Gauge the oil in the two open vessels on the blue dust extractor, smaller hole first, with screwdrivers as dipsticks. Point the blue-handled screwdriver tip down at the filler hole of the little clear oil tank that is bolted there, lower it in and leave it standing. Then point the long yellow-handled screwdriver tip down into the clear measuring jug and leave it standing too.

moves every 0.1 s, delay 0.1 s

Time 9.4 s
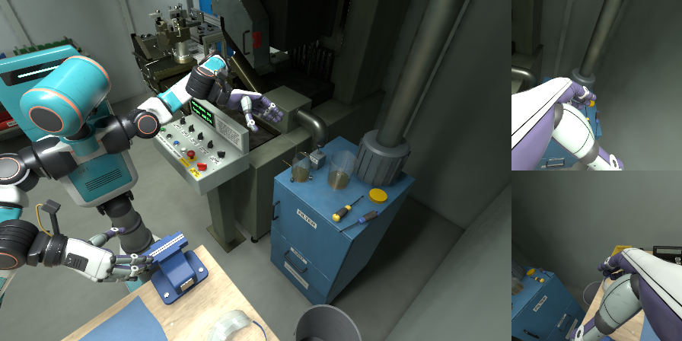C544 R430646332549560564576508435093t515490622i521603619m504605623r487605619l472601598e331676310 L511617417558551437431490428093t515510622i521397619m504395623r487394619l472399598e463615507

hold
R487495497 L508500497502502496500t500496500i500503501m500504500r500504500l500502501
R466489492 L521500493506505490500t500493500i500506502m500507500r500507500l500505503
R452486489 L528500490508507486500t500490500i500509503m500510500r500510500l500507504
R449485488 L529499490509507484500t500489500i500510503m500511500r500511500l500506503
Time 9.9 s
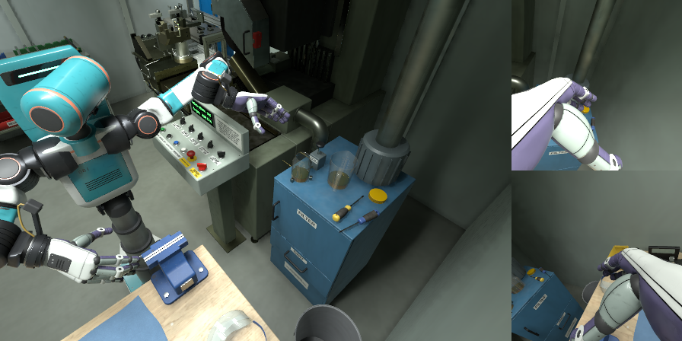C544 R421643330549559564575508435093t515490622i521603619m504605623r487605619l472602598e325675309 L517617415560549437427501432090t515505622i521400620m504400623r487400620l472402600e464616506

R450484488 L531500490509507484500t500489500i500511502m500511500r500511500l501507503
R451484488 L531501490509507484500t500488500i500511501m500512500r500511500l501508503e505510498
R463489492 L523501493506505488500t500490500i500511501m500512500r500511500l501509503e503506499
R482495497 L509500497502502494500t500493500m500511500r500511500l500509503e501503500
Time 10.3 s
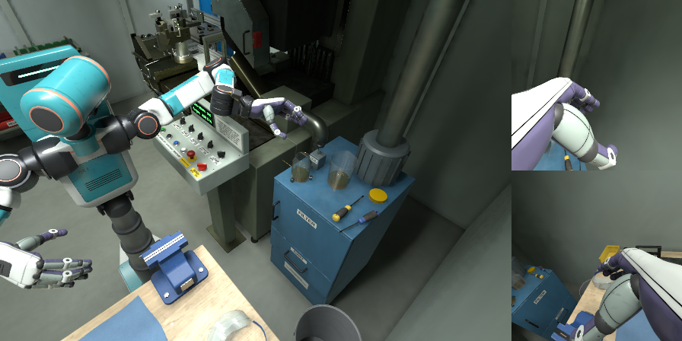C544 R400636325549560563575507434093t515490622i521603619m504605623r487605619l472602598e307671311 L530618411564543436423526441063t515492622i521414623m504414623r488413620l472411604e467621505

L502499500t500494500i500506500m500505500r500504500l500508502e501502500
L501500500500500500500t500495500m500503500r500504500l500502501
Lt500496500l500502501
Lt500501500i500502500l500502500
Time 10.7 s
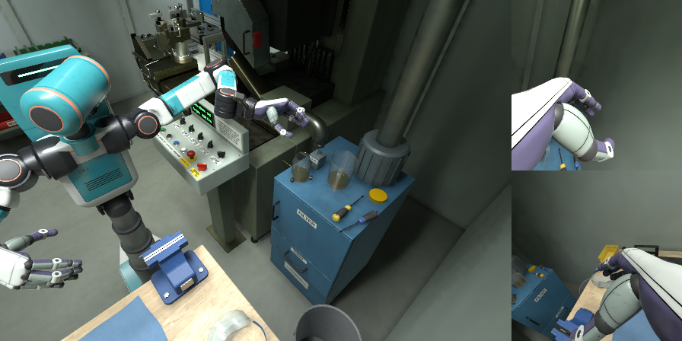C544 R398636325549560564576508435093t515490622i521603619m504605623r487605619l472602598e303670311 L532617410564542436424529442047t515484622i521421623m504421623r488421620l472418606e467622505

R500499500 Lt500499500i500501500m500501500
Lt500498499i500504500m500502500
L502499501t501486497i500509499m500505499
L505499502501499499500t500499500i500501500m500501500
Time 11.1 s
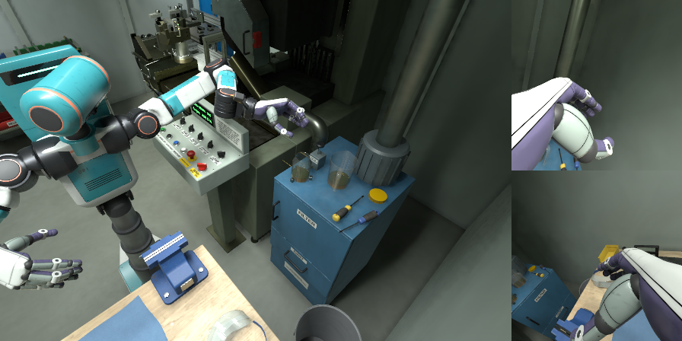C544 R398635324549560564576508435093t515490622i521603619m504605623r487605619l472602598e304670311 L532617410564542436424529442044t515482622i521424623m504423623r488422620l472421606e467622505

L510499502502498498500i500497500m500499500
L514498502503497498500
L517497503503496498500m500498500
L519497503504495497500e503491492
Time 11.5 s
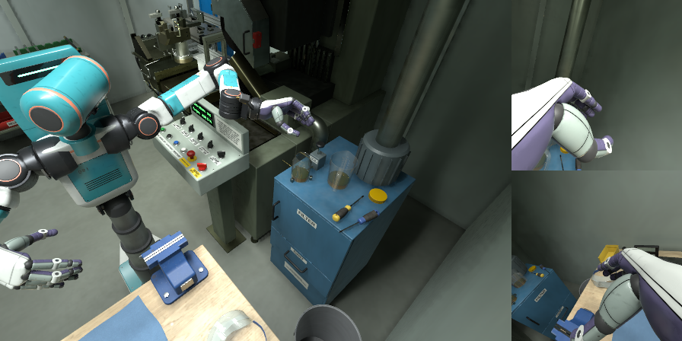C544 R398635324549560564576508435093t515490622i521603619m504605623r487605619l472602598e304670311 L538617411568543441427534440043t515482622i521423623m504423623r488422620l472421606e468618503

L521497501505495497500t500501500e505492489
L523498499506496496500e506491487
L524498497506496496500e506490487
L524498496506496496500e508491483
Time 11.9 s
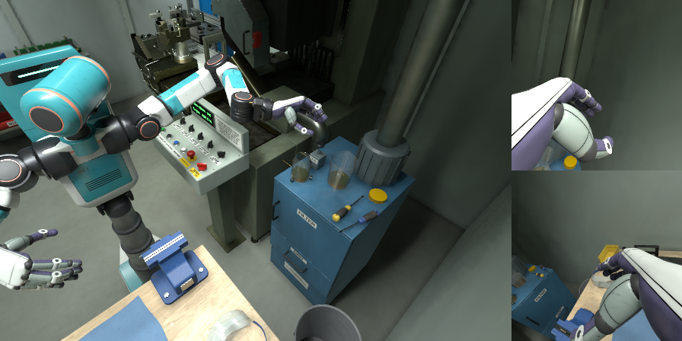C544 R398635324549560564576508435093t515490622i521603619m504605623r487605619l472602598e304670311 L548616411574544449433542439044t515482622i521423623m504422623r488422620l472421606e470614497

L524500493506496495500e509493481
L523502490507497495500e510494479
L522504487507498496500e510496478
L521505486506499496500e510498478
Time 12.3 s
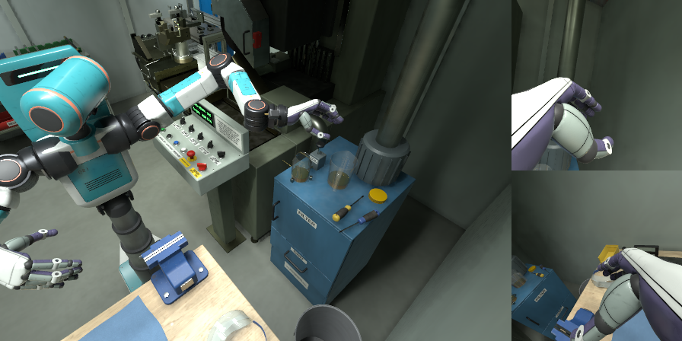C544 R398635324549560564576508435093t515490622i521603619m504605623r487605619l472602598e304670311 L558616408579543456439552440045t515482622i521423623m504422623r488422620l472421606e473612491

L519508485506499497500e511501478
L517509484505499497500e511503478
L515511484505500498500e509503480
L513512485505500498500e508505482
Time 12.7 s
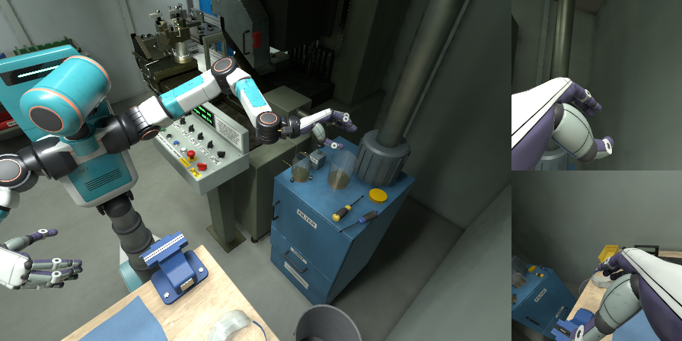C544 R398635324549560564576508435093t515490622i521603619m504605623r487605619l472602598e304670311 L566620401581543461442559444045t515482622i521423623m504422623r488422620l472421606e478612481

L510511487504500498500e508507484
L508511490503500499500e506506487
L506508492e505505490
L504506495501500499500e503503493
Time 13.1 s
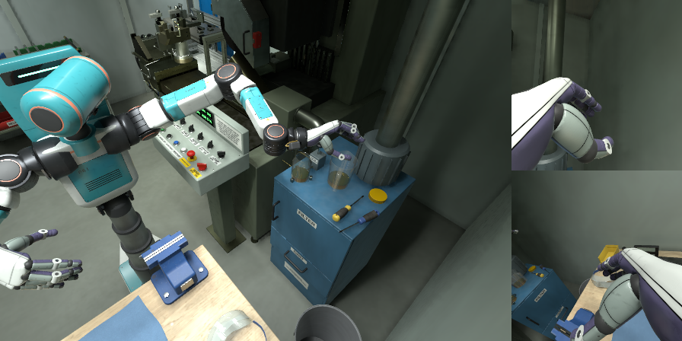C544 R398636324549560564576508435093t515490622i521603619m504605623r487605619l472602598e304670311 L571625395582544464443563448045t515482622i521423623m504422623r488422620l472421606e481614473

L502503497e502502496
hold
hold
hold
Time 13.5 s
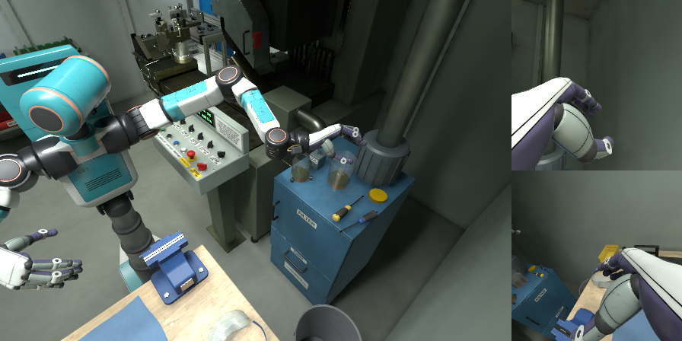C544 R398635324549560564576508435093t515490622i521603619m504605623r487605619l472602598e304670311 L572627394583544464444564448045t515482622i521423623m504422623r488422620l472421606e482615471

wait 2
L500500501502501500500
L504505506508503499500
L507509511514506498500
L510512513517507498500
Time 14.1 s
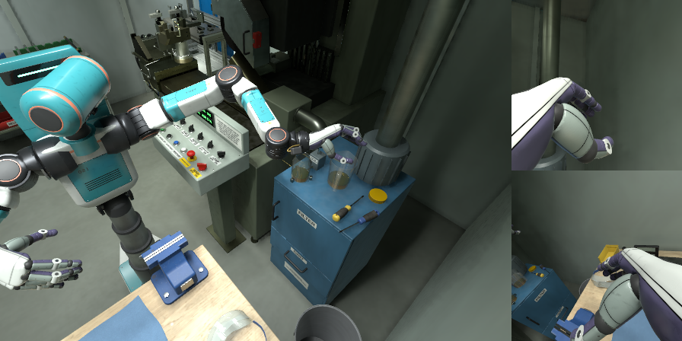C544 R397635324549560564576508435093t515490622i521603619m504605623r487605619l472602598e304670311 L573628396582546465443569455045t515482622i521423623m504422623r488422620l472421606e482616475

L510512512518507498500
L510511512518507498500
L510511511518507498500
L511511511518506498500
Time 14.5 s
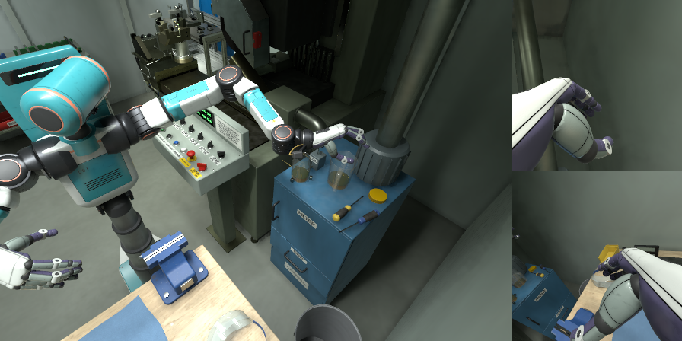C544 R397635324549560564576508435093t515490622i521603619m504605623r487605619l472602598e304670311 L577634401580552470442579482045t515482622i521423623m504422623r488422620l472421606e480619480

L511511511518506499500
L511510510518506499500
L511509510518505499500
L512510509519505499500
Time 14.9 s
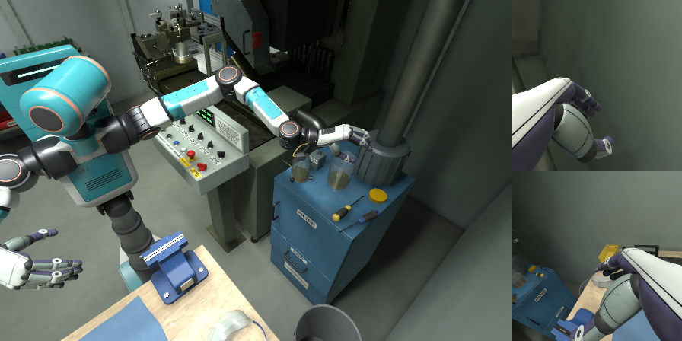C544 R398635324549560564576508435093t515490622i521603619m504605623r487605619l472602598e304670311 L582638405579557477443582507045t515482622i521423623m504422623r488422620l472421606e480619482

L512509508519505499500
L512509508519505500500
L513509508518504501500
L513509507518504500500
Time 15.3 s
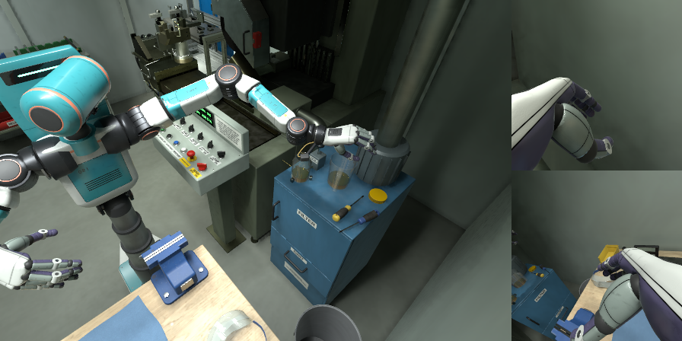C544 R398635324549560564576508435093t515490622i521603619m504605623r487605619l472602598e304670311 L587643409578561488445577534045t515482622i521423623m504422623r488422620l472421606e480617481

L513509507519504500500
L513509507519504501500
L513508506519504502500
L513508506519504502500
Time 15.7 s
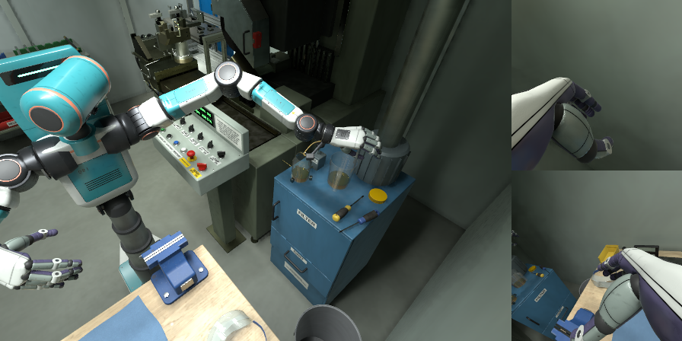C544 R398635324549560564576508435093t515490622i521603619m504605623r487605619l472602598e304670311 L593647413578563501448563558045t515482622i521423623m504422623r488422620l472421606e480613475

L514508506519504502500
L514509506518504502500
L514508506518503502500
L515508506519503502500
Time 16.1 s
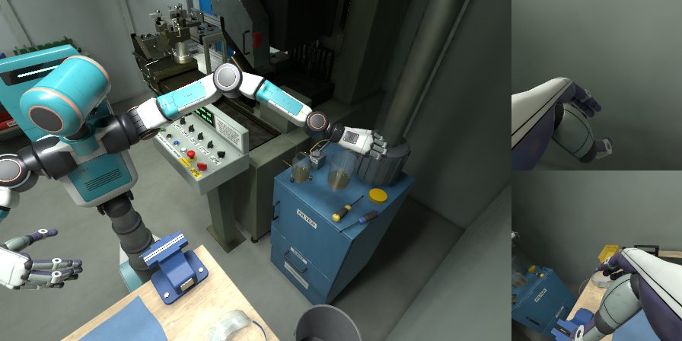C544 R398635324549560564576508435093t515490622i521603619m504605623r487605619l472602598e303670311 L599651416576563514451542576045t515482622i521423623m504422623r488422620l472421606e481609463

L515507505519504502500
L515508505519504503500
L514508504517504503500
L508505501510503502500
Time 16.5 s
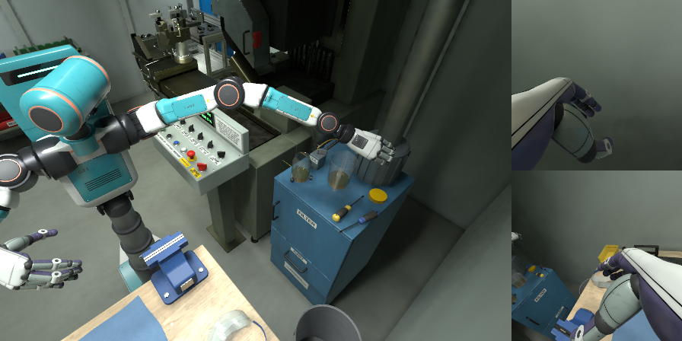C544 R397635324549560564576508435093t515490622i521603619m504605623r487605619l472602598e303670311 L606655419575560528454517587045t515482622i521423623m504422623r488422620l472421606e483613447

L502501501504501500500
hold
hold
hold
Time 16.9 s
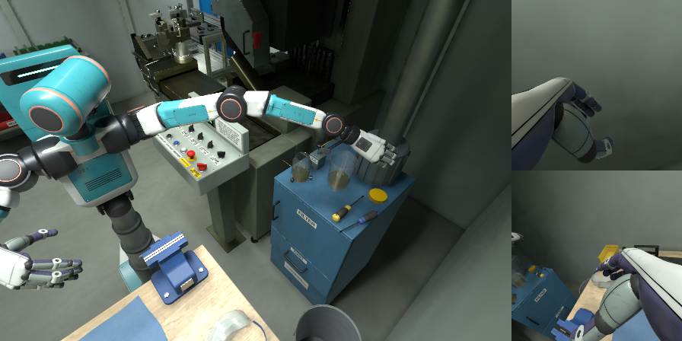C544 R397635325549560564576508435093t515490622i521603619m504605623r487605619l472602598e304670311 L608656419575558531457508590045t515482622i521423623m504422623r488422620l472421606e485618443

hold
R499501500 L500501501
R499504500e499504500 L500504501e501506500
R500509500e497507499 L500509500e501510500
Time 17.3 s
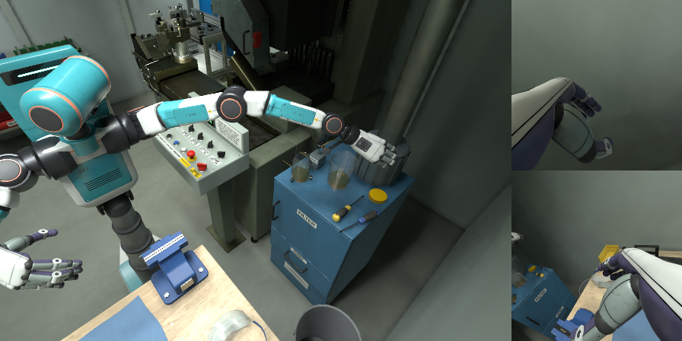C544 R397636324549560564576508435093t515490622i521603619m504605623r487605619l472602598e303671311 L608656419575558531457508590045t515482622i521423623m504422623r488422620l472421606e485618443

R501514500e496510499 L500514500e501513500
R500517500e496514499 L500517500e501515500
R499521500e495517499 L500521500e501518500
R500525500e494520500 L500525500e501520501
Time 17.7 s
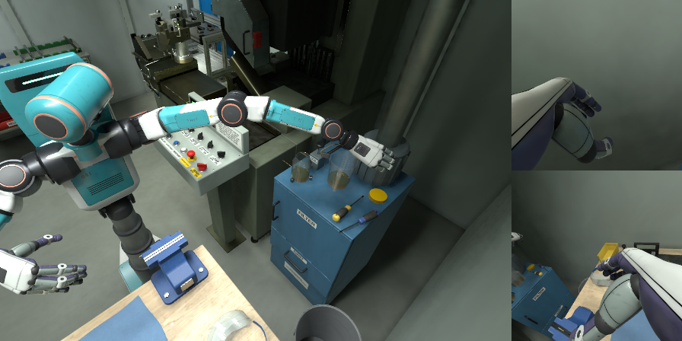C544 R398642324549560564576508435093t515490622i521603619m504605623r487605619l472602598e302675311 L608662419575558532457508590045t515482622i521423623m504422623r488422620l472421606e485623443

R500527500e494522501 L500527500e502520501
R500524500e496520500 L500524500500500501500e501518500
R500519500e498517499 L499519500e501516500
R499518500e498517498 L499518500e501515501
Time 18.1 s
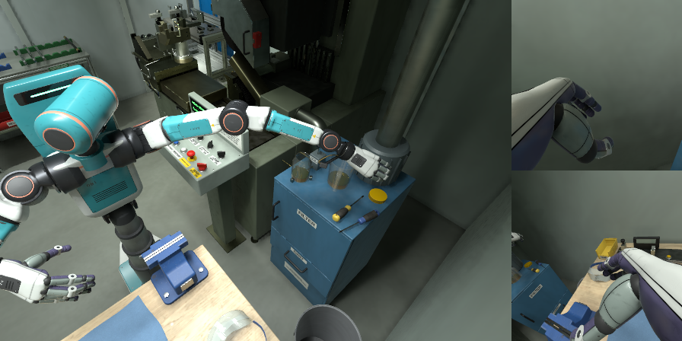C544 R398653324549560564576508435093t515490622i521603619m504605623r487605619l472602598e299684311 L609674419575558532457507590045t515482622i521423623m504422623r488422620l472421606e486632443

R499519500e499518498 L500519500e501516501
R500518501e499517498 L500518500e501516500
R500519501e499517498 L500519500e501515500
R500520500e498518498 L499520500e501516500
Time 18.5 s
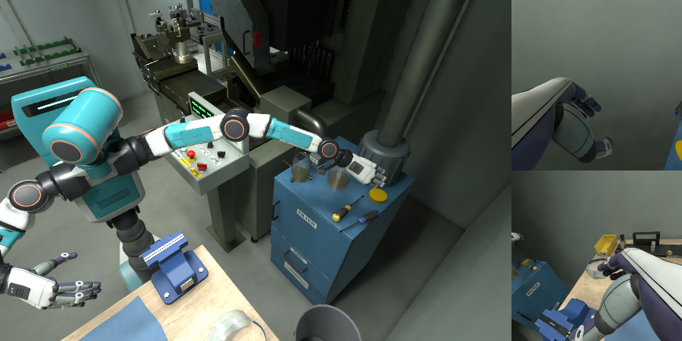C544 R398661324549560564576508435093t515490622i521603619m504605623r487605619l472602598e299692310 L609682419575558532456507590045t515482622i521423623m504422623r488422620l472421606e486638444

R500521499e498519498 L500520501e501516501
R500520500e499519498 L500520501e501517501
R500520501e499519498 L500520500e501517501
R499521501e498519498 L500522500e502517501
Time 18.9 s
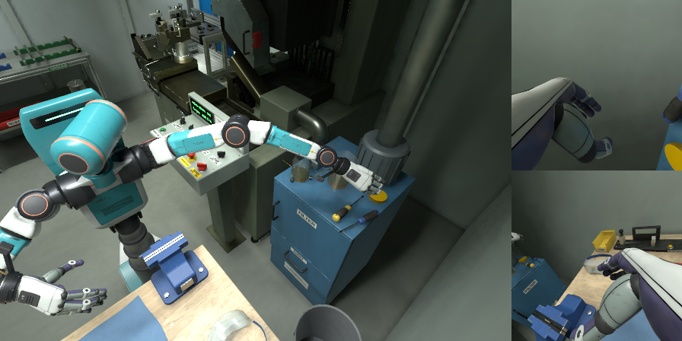C544 R398670324549560564576508435093t515490622i521603619m504605623r487605619l472602598e298700310 L609691419575558532457507590045t515482622i521423623m504422623r488422620l472421606e487646444

R499520500e498518498 L500521501e501516501
R500520500e498518498 L500519501e501515501
R500520500501500500500e498518498 L499519500e501515501
R500519500e499518497 L500519500e501516501
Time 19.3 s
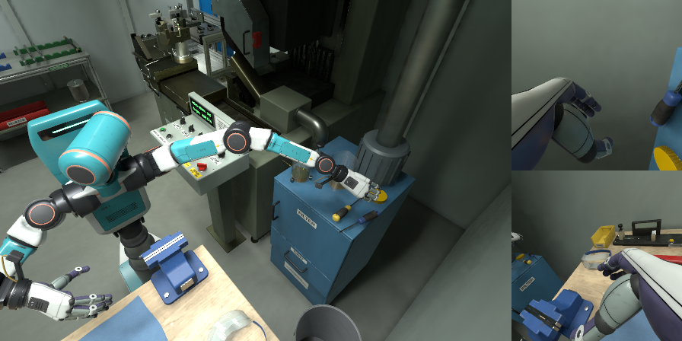C544 R398680324549560564576508435093t515490622i521603619m504605623r487605619l472602598e297708309 L609701419575558532456507590045t515482622i521423623m504422623r488422620l472421606e487653444

R499520500e499518497 L500520500e502517501
R499521501e497519498 L500521500e502517502
R499520501e498518498 L499520500e501516502
R500520500e498517497 L499519500e501515502
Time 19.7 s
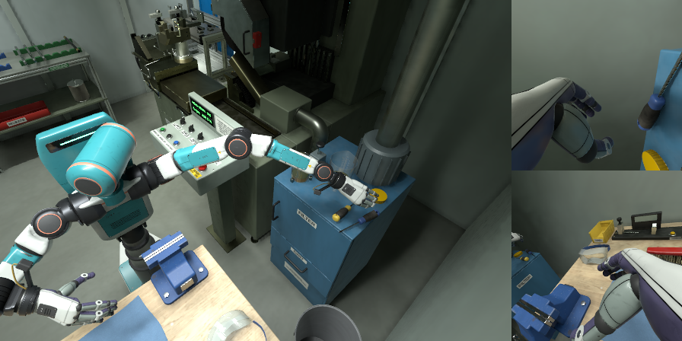C544 R398690324549559564576509435093t515490622i521603619m504605623r487605619l472602598e296718307 L609711419575558532457507590045t515482622i521423623m504422623r488422620l472421606e488662445

R500520500e498517497 L499519501e501516502
R499517501499500500500e499516496 L500517501e501515501
R499512501e500513496 L500512501e500512500
R499507501e498507498 L499506501e499507501
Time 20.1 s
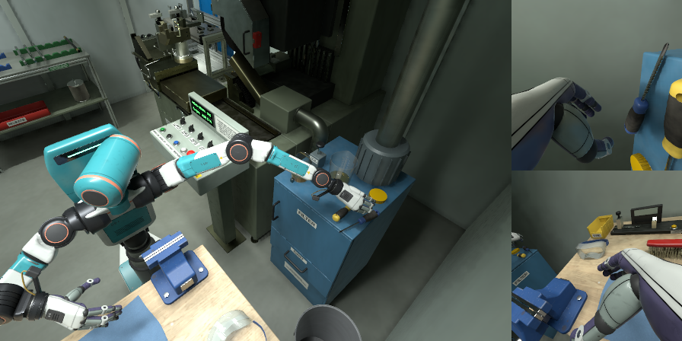C544 R398697324549560564576508435093t515490622i521603619m504605623r487605619l472602598e295724306 L608718419575558532456507590045t515482622i521423623m504422623r488422620l472421606e488667446

R499503501e496501500 Le499503501
hold
hold
L500501500500500499500
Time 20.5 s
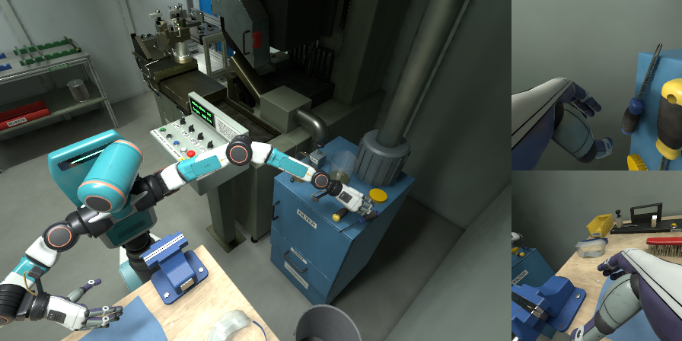C544 R397699324549560564575508435093t515490622i521603619m504605623r487605619l472602598e294725306 L608719419575558531456507590045t515482622i521423623m504422623r488422620l472421606e488669446

hold
hold
L510508499500500501500
L525519498500499502500
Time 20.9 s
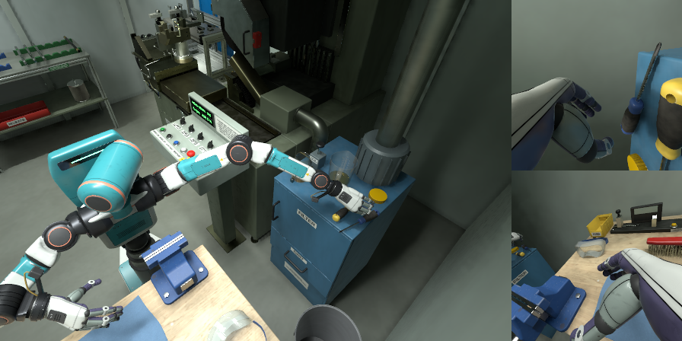C544 R398699324549560564576508435093t515490622i521603619m504605623r487605619l472602598e294725306 L608720419575558531457508590045t515482622i521423623m504422623r488422620l472421606e488669447

L527530498501499502500
L517535498
L507530500500500500500
L502524500
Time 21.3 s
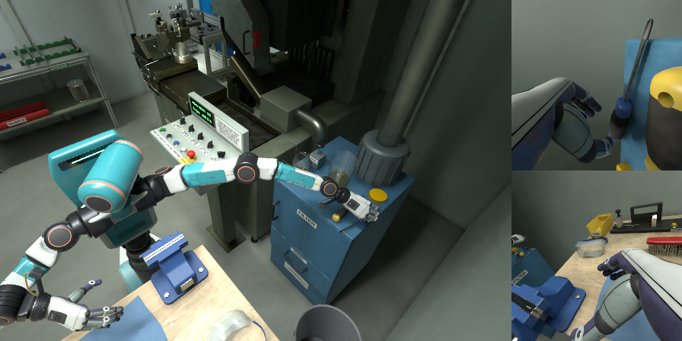C544 R398699324549560564575508435093t515490622i521603619m504605623r487605619l472602598e294725306 L617731418574559533455506589045t515482622i521423623m504422623r488422620l472421606e495687439

L500515500
L499506500
L500501500
hold
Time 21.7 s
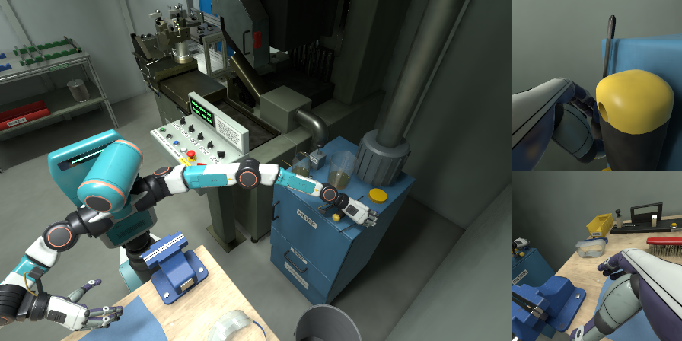C544 R398699324549560564576508435093t515490622i521603619m504605623r487605619l472602598e294725306 L618738418574559533455506589045t515482622i521423623m504422623r488422620l472421606e496692439

Lt500496500i500503500m500503500r500504500l500512501
Lt500493500i500507500m500507500r500507500
Lt500490500i500510500m500510500r500510500
Lt500499500i500504500m500502500r500505500l500499500
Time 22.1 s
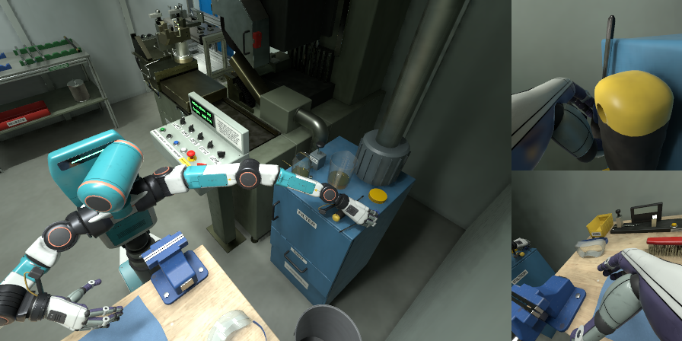C544 R398699324549560564576508435093t515490622i521603619m504605623r487605619l472602598e294725306 L618738418574559533456506589039t515479622i521425623m504425623r488425620l472429607e496693439

Lt500494499i500502500m500501500r500505500l500499500
Lt501488496i500504499m500502499l500500501
Lt502479493i499510498m500507498r500504500l500503500
Lt502482494
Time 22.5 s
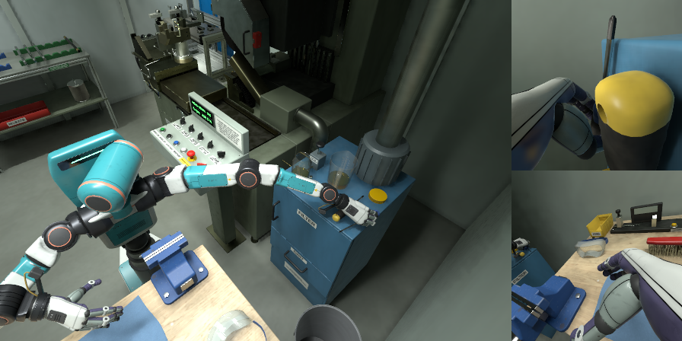C544 R398699324549560564576508435093t515490622i521603619m504605623r487605619l472602598e294725306 L618738418574559533456506589028t515473621i521430623m504429623r488432620l472430608e496692439

Li499510498m500507498
Li500511498
hold
Lt501484495
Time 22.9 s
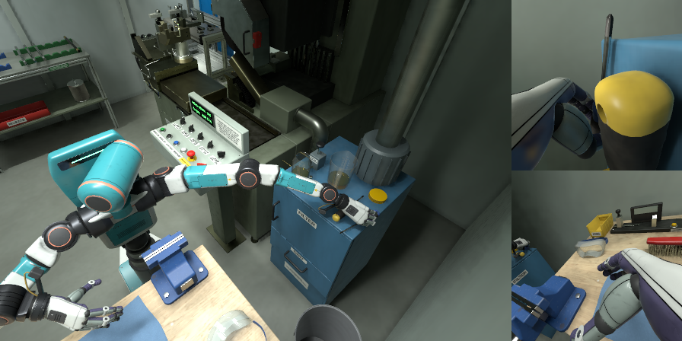C544 R398699324549560564576508435093t515490622i521603619m504605623r487605619l472602598e294725306 L618739418574559533456506589026t515471621i521431623m504430623r488435620l472433607e496693439

hold
hold
L490485501
L479471501499499500500
L470465502494494498500
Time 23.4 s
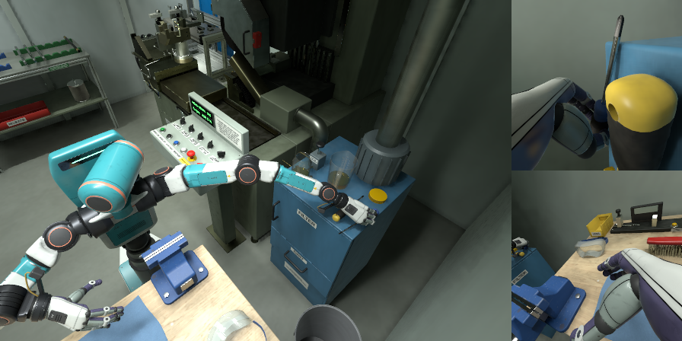C544 R398699324548560564576508435093t515490622i521603619m504605623r487605619l472602598e294725306 L616735418574559533455506589026t515471621i521431623m504430623r488435620l472433607e495688440

L466473503491489498500
L464481506489485499500e477453511
L464486508489483500500e478461507
L465491511491482502500e480468502
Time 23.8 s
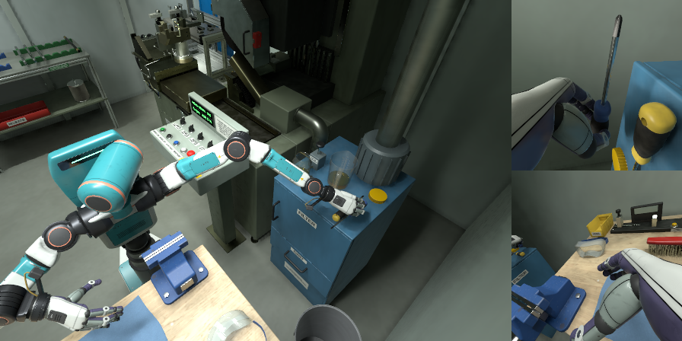C544 R398699324548560564576508435093t515490622i521603619m504605623r487605619l472602598e294725306 L601724420569562536441520579026t515471621i521431623m504430623r488435620l472433607e486665448

L467495512494482503500e482474500
L470499513496481504500e486481498
L473501514498480504500e490487498
L476502515500480505500e494493499
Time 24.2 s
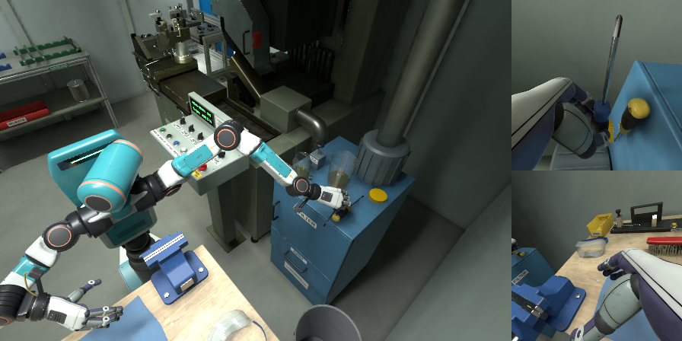C544 R398699324549560564576508435093t515490622i521603619m504605623r487605619l472602598e294725306 L586722426556568548422523558026t515471621i521431623m504430623r488435620l472433607e479654450

L479503514501481505500e499499502
L483505513502481505500e503505504
L486506514502481505500e508510504
L488507513503481504500e510513502
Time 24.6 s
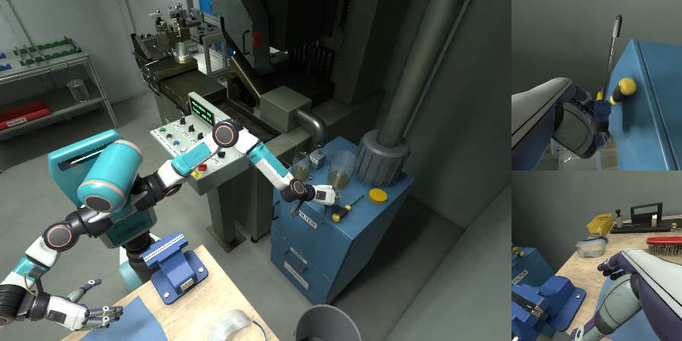C544 R398699324549560564576508435093t515490622i521603619m504605623r487605619l472602598e294725306 L577724433535570562407517533026t515471621i521431623m504430623r488435620l472433607e477653452

L490505513504481504500t500485495m501507498e513517500
L492506512505481504500e515520497
L495507512505481504500e516522492
L496508512506481503500e514520484
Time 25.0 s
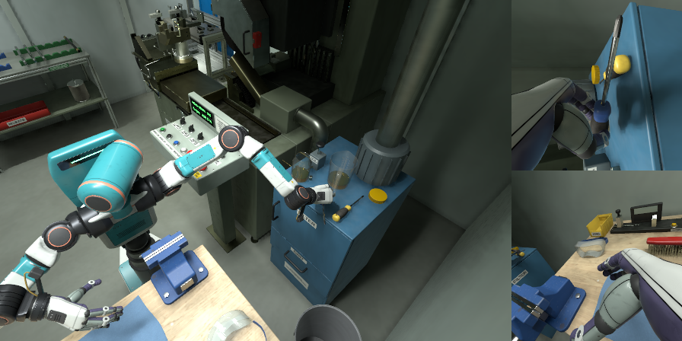C544 R398699324549560564575508435093t515490622i521603619m504605623r487605619l472602598e294725306 L572727439512568573401510507026t515471621i521431623m504430623r488435620l472433607e482659452

L498508510506482503500
L501509510506482503500e513523478
L502510510505484502500e514526481
L501508508503490501500e508517490
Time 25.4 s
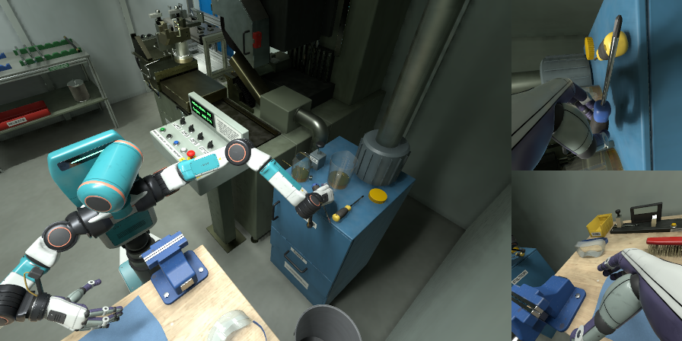C544 R398699324549560564575508435093t515490622i521603619m504605623r487605619l472602598e294725306 L571732444485560578403506477026t515471621i521431623m504430623r488435620l472433607e490672442

hold
hold
hold
L500508500498499499500
